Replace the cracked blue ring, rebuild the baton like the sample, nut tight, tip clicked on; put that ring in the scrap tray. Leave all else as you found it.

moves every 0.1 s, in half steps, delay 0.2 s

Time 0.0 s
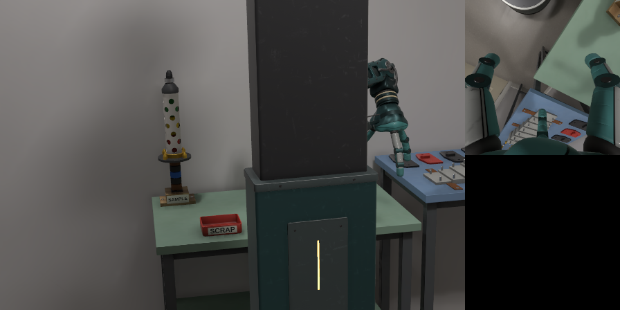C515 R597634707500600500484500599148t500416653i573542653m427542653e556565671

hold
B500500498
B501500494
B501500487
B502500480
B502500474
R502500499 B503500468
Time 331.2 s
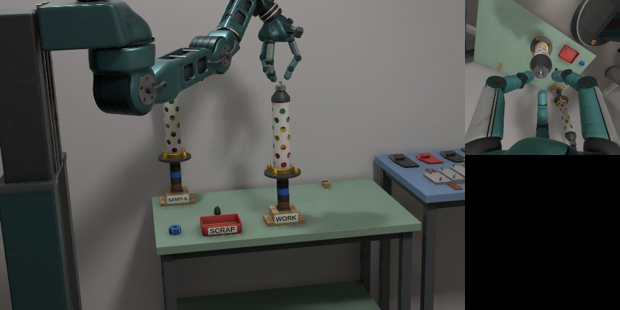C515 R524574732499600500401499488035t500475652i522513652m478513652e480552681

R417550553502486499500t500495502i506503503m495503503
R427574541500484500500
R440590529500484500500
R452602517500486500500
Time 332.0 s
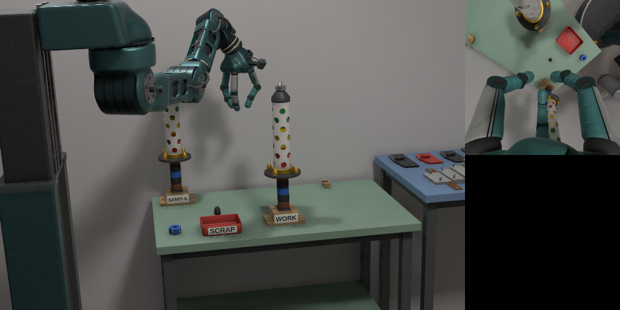C515 R496606747500600499406500467034t500475652i522512653m478512652e464580685

R469610501500488500500
R468610504500488500500
R468610504500486500500
R467612502500486500500
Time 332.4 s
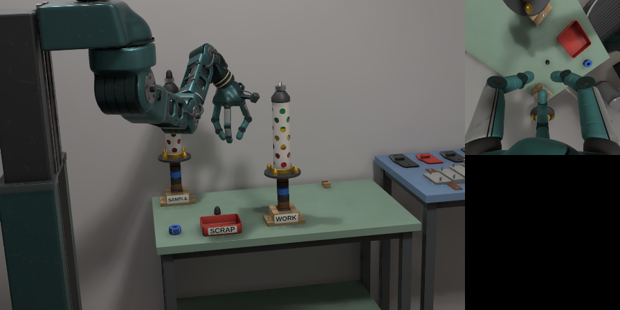C515 R490627747500600500409500459034t500475652i522512653m478512652e459596681

R467610502502486499500
R470608503502488499500
R470604503500488500500
R474586503501490502500
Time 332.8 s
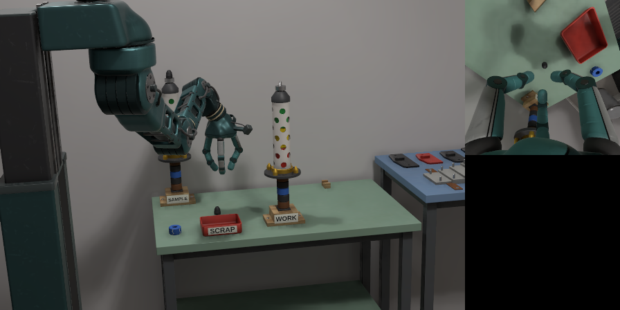C515 R483650748500600500413500450034t500475652i522512653m478512652e455606676

R482562501501492502500
R491534500
R496512500
hold
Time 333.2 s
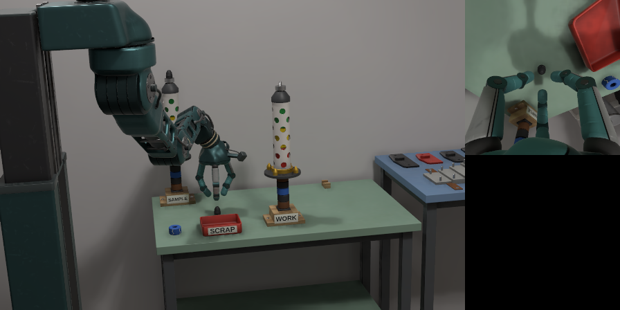C515 R479667749499600499417499444034t500475652i522512653m478512652e453609674

hold
R502512499
R503526501
R503536501
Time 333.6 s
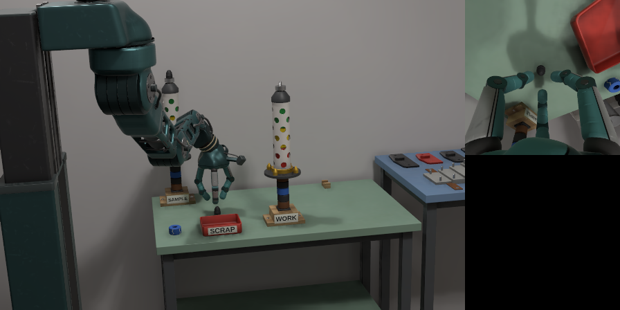C515 R478667749499600500417499445034t500475652i522512653m478512652e453609674

R501538502t500502500i497499500m502499500
R501534502502500499500t500505500i496497500m504498500
R501526502i495497500m504498500
R500516500t500505500i495497500m504498500
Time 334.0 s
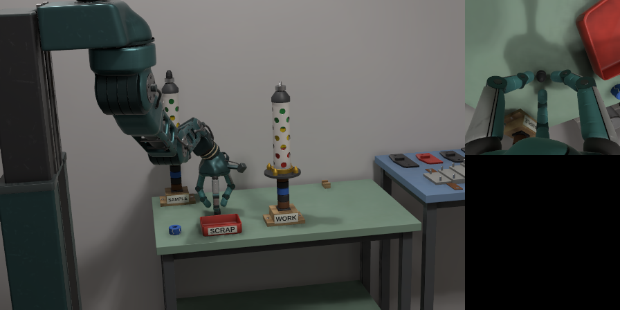C515 R479675749499600500417499445032t500476652i521512653m479512652e453608675

Rt500505500i496498500m504498500
Rt500501499i498499499m502499499
Rt500504498i493496497m507496497
R500502500t500509496i487493494m512493494
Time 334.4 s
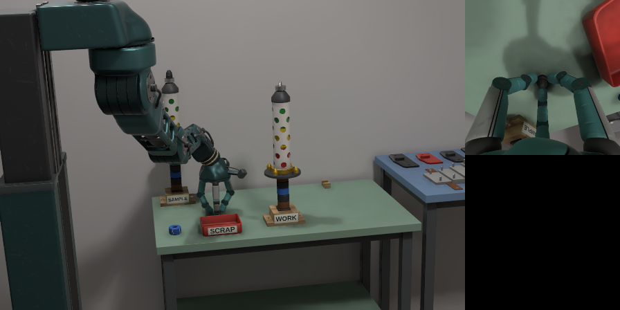C515 R479677749500600500417500445020t500482652i515509653m484509652e453607675

Rt500511496i486492493m513493494
hold
hold
Rt500511495
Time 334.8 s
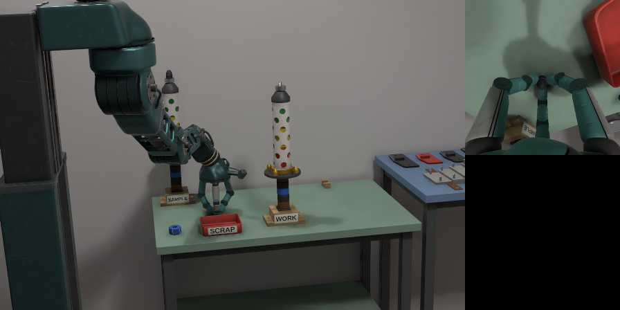C515 R479677749500600500417500445014t500483652i513507651m488507651e453607675

Rm511493494
R500496500m512493493
R500476500i487492492
R502450499t500512494i487492492
R505420497500504500500i486491492m512492493
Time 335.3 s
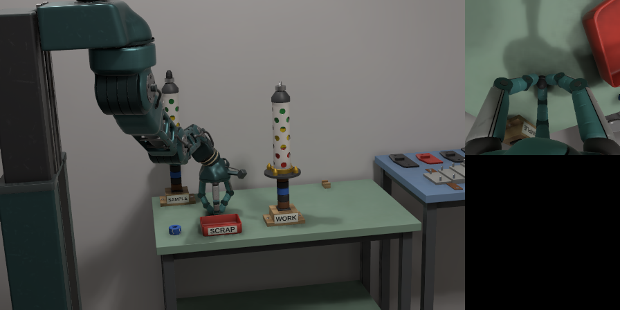C515 R479677749500600500417500445014t500483652i513507651m488507651e453608675

R509400495500506500500
R513388495500508500500
R515386494498508501500
R515384494498508501500
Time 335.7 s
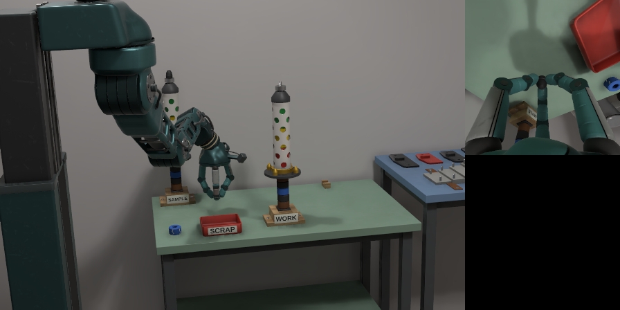C515 R480659748500600501415500447014t500483652i512507651m488507651e454609674

R513386495497508499500i487491492m512492493
R513386495499508498500
R513384495500508500500i487491492m512492493
R515386494498508501500i487491492m512492493
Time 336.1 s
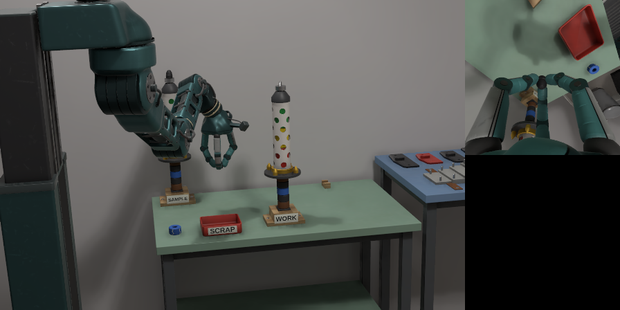C515 R483632747500600500412500453014t500483652i512507651m488507651e456601679

R513386495498510501500i487491492m512492493
R515386494500510500500i487491492m512492493
R517386493500508500500i487491492m512492493
R524388489500508500500i487491492m512492493
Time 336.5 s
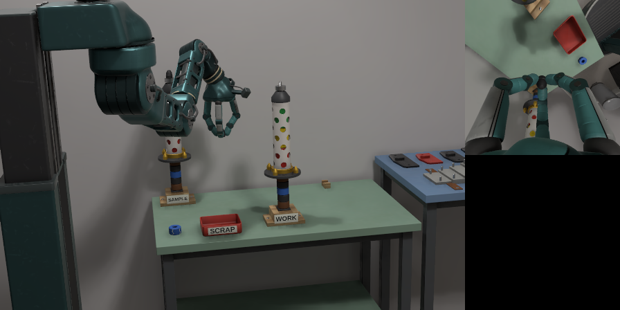C515 R486611746500600500409500458014t500483652i512507651m488507651e459587684

R533392486500510500500i487491492m512492493
R548400480498510501500i488491492m512492493
R561408475498510501500i488491492m512491493
R576422469500510500500i488490492m511491493
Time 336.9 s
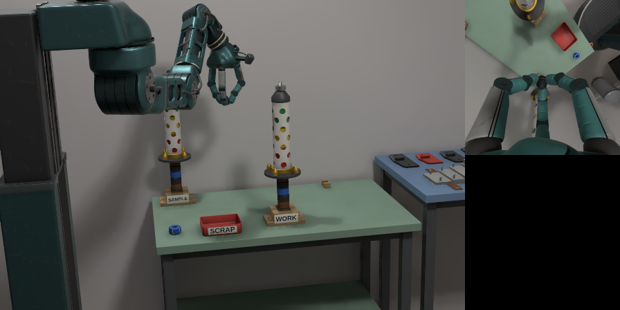C515 R491588744500600500407500464014t500483652i512507651m488507651e464570687

R588438465500510500500i488490493m511491493
R597456460500510500500i488490493m511491493
R598468459502510499500i488490493m511491493
R590484464501508497500i488490492m511491493
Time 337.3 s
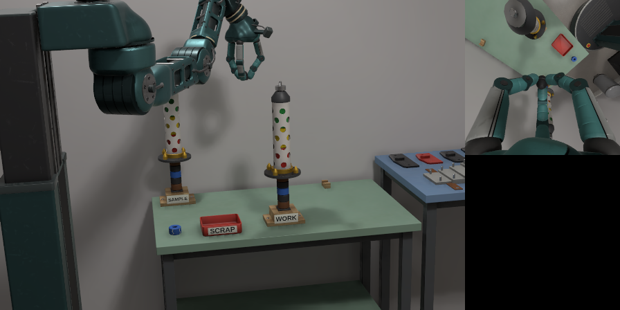C515 R508573737499600500404499471014t500483652i513507651m488507651e475556684

R573498471499506498500i488490492m511491493
R545516482i488490492m511491493
R521528493500502500500i488490492m511491493
R506522499i488490492m511491493
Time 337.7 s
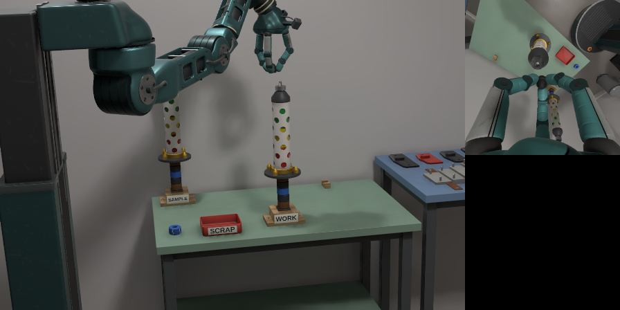C515 R526571729500600500403500476014t500483652i512507651m488507651e483554680

Ri488490492m511491493
Rt500513494i488490492m511491493
Ri488490492m511491493
Ri488490492m511491493
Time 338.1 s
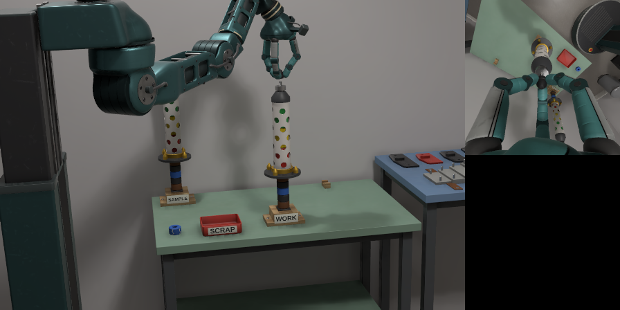C515 R527574729500600500403500477014t500483652i512507651m488507651e484556680

R500506500i488489492m511491493
R502514499i488489492m511491493
R502516499i488489492m511491493
R502514499i488489492m511491493
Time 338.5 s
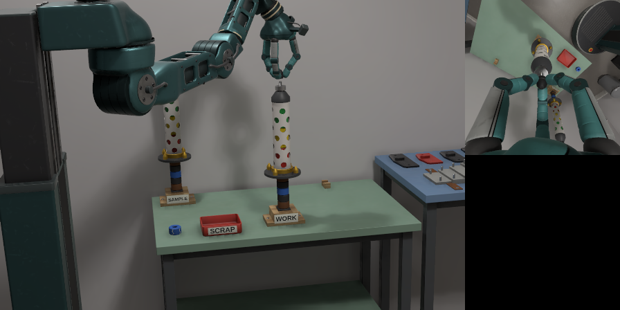C515 R527575729500600500403500477014t500484652i512507651m488507651e484558680

Ri488489492m511491493
Ri489489492m511490493
Ri489489492m511490493
Ri489489492m511490493
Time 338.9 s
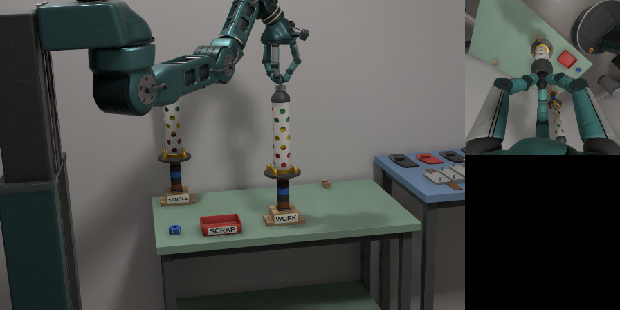C515 R527577729500600500403500477014t500484652i512507651m488507651e484560680

R500500500t500516491i485487489m514488490
R500506500t500525485i474481479m525482480
R499510498t500529481i469479473m530480474
R499514498i469479473m530480474
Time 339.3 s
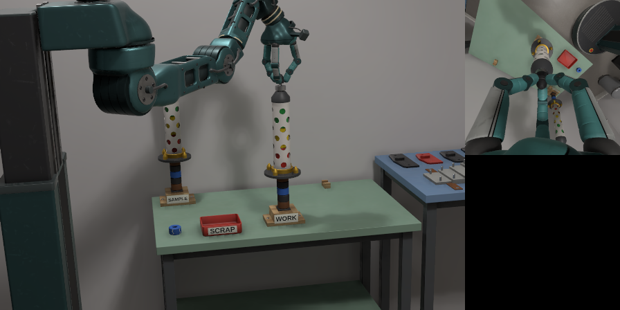C515 R527578729500600500403500477013t500484651i512507651m488507651e484560680

R500514500t500530480i470479473m529480475
R500518500i470479473m529480475
R500522500t500529481i470479474m529480475
Ri470479474m529480475
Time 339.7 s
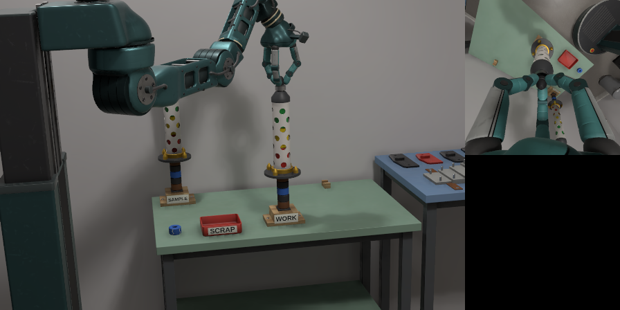C515 R527579729501600501403501477012t500484651i511507651m489507650e484562679

Ri470479474m529480475
R501512502i470479474m529480475
R501504502i470478474m529480475
R501498502i470478474m529480475
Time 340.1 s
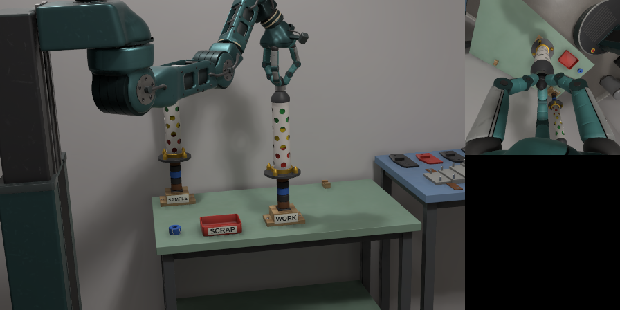C515 R527579729501600501403501477012t500484651i511507651m489506650e484562680

R500492500i471478474m529480475
R500492500i470478473m528480475
R499492498i470478473m528480475
Ri470478473m528480475
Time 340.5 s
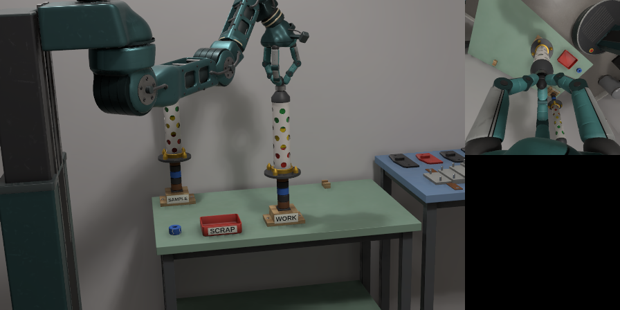C515 R527579729500600499403500477012t500484651i512507651m489506650e484561680

Rt500529480i470478473m528480475
Ri470478473m528480475
R499498498i470478473m528480475
R499500498t500523486i476483481m522484483
R499500498t500508496i491493495m508494495
Rt500499500i501500500m499500500
Ri501501500
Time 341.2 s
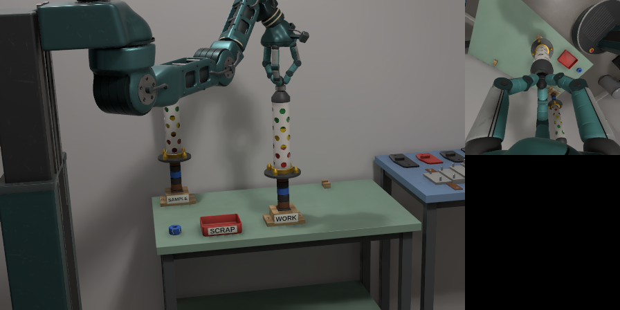C515 R527579729500600500403500477012t500484651i512507651m489507650e484561680

Rt500499500i502501500m499501500
Rt500499500m499501500
Rt500495500i506504500m494503500
Rt500491500i509505500m490506501
hold
Rt500497501i505503501m495503501
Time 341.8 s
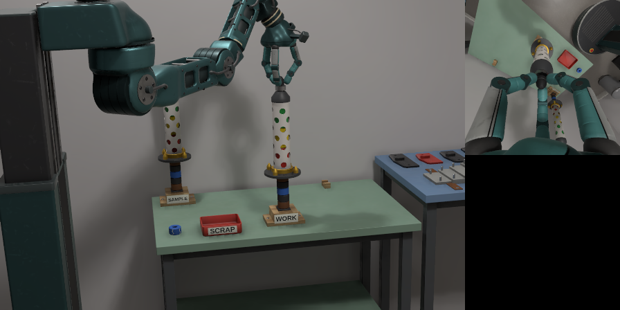C515 R527579729500600500403500477024t500478652i517510651m484509651e484561680

hold
hold
hold
hold
R500478500t500495500i504503500m495503501
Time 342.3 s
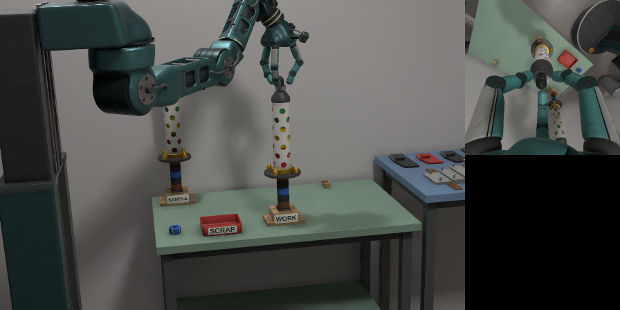C515 R527579729500600500403500477037t500473653i523513652m477513652e484561680

R497456502
R482446512502498499500
R465456527500494500500m499501500
R439470546500488500500
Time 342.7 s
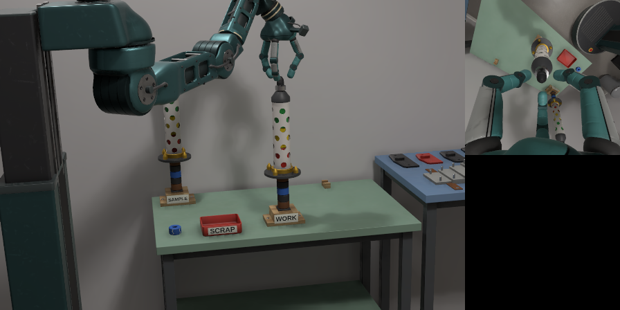C515 R526572730500600500403500476046t500468653i527516652m473516653e483554680

R419486557500486500500
R404508554500482500500
R403528543500480500500
R409554521500480500500
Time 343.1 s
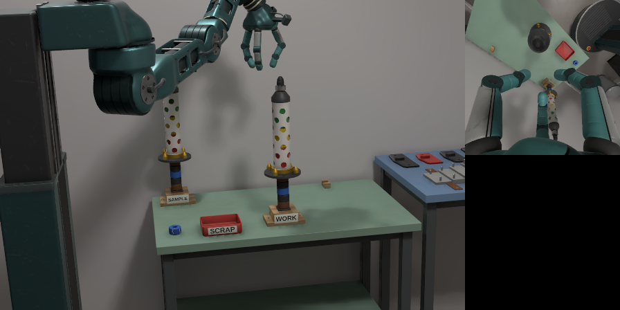C515 R510569740500600500406500467047t500468653i527516652m473516653e473548684

R419572502500482500500
R431586484500484500500
R440592474501484502500
R446596466501484502500
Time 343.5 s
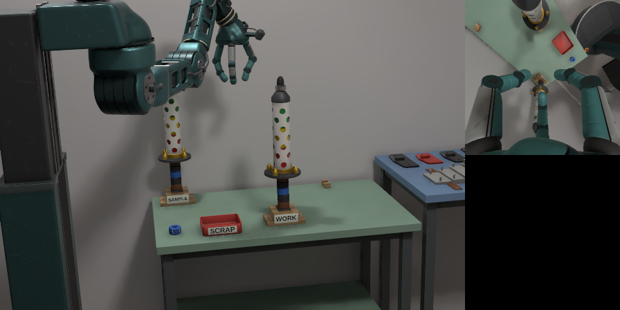C515 R493582742501600500411501454047t500468653i527516652m473516653e464569687

R450596464498486501500
R451596466498486501500
R449596467498486501500
R451598466500486500500
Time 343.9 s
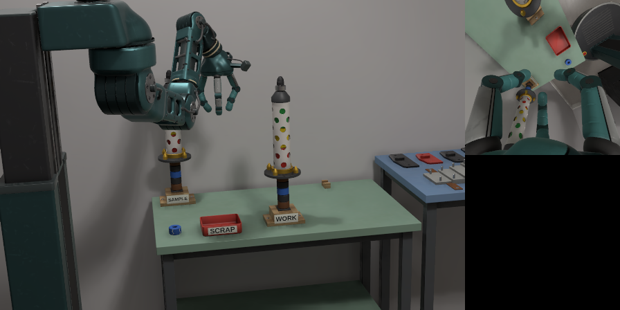C515 R482603735500600500417500445047t500468653i527516652m473516653e458594682

R450596464500486500500
R450596464498486501500
R451596466498486501500
R451598466500486500500
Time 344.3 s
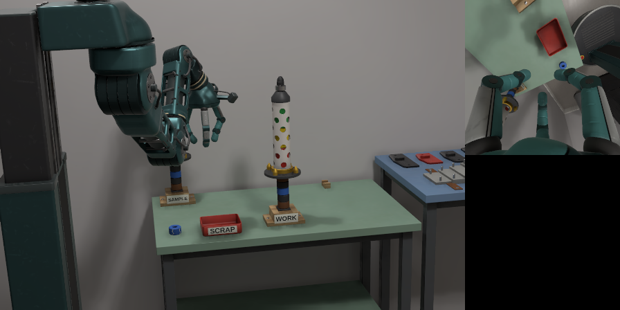C515 R471623728500600500423500437047t500468653i527516652m473516653e451613671

R450598464500486500500
R450596464500486500500
R451596466500486500500
R451594466500486500500
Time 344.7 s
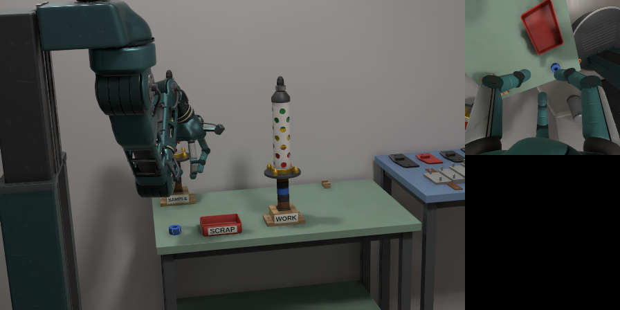C515 R460646719501600500431500428047t500468653i527516652m473516653e445628657

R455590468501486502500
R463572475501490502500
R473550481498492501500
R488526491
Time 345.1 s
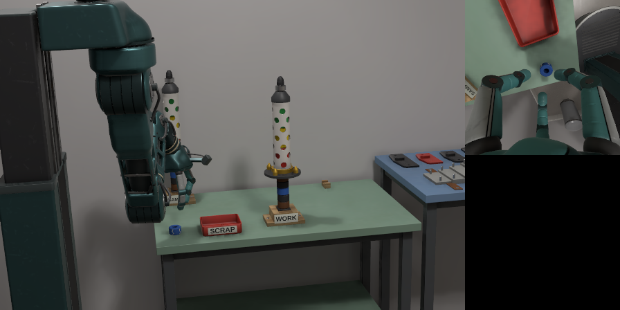C515 R451662714500600500437500423047t500468653i527516652m473516653e441637643

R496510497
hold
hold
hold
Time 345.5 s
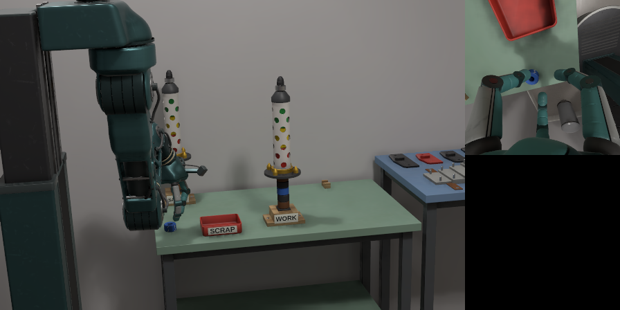C515 R450665713500600499438500421047t500468653i527516652m473516653e441638640

R492500514
R483502530
R473508545
R469516552
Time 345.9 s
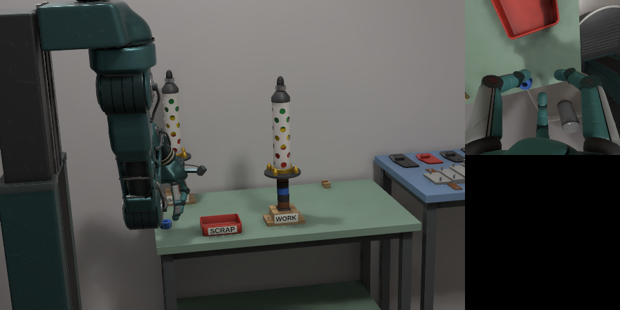C515 R448665716500600500438500422047t500468653i527516652m473516653e440636643

R474528544
R483536528t500503500i498499500m503498500
R492540514t500506500i496498500m505497500
R496534505503500501500i496498500
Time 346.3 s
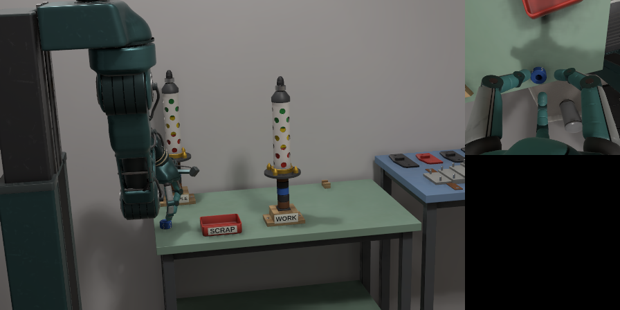C515 R443671724500600499438499422046t500469653i527516652m473515653e438633648

R498522501t500506500i496498500m505497500
Ri496498500
Rt500501499i499499499m502499499
Rt500505498i494496498m507496497
